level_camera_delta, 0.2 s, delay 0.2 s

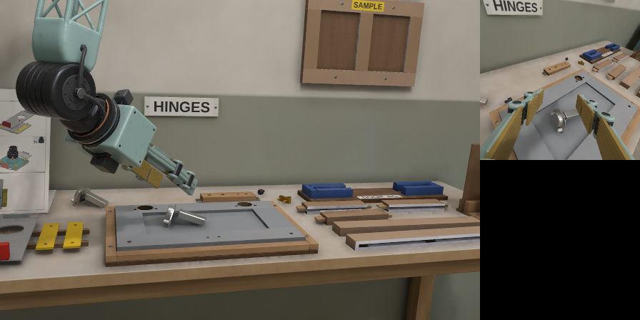R -131 265 979, 42 58 70, 87 -2 -50, 77. Camera 377, 1 21 98, 100 -5 0

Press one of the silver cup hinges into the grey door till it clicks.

R517497500501454502500
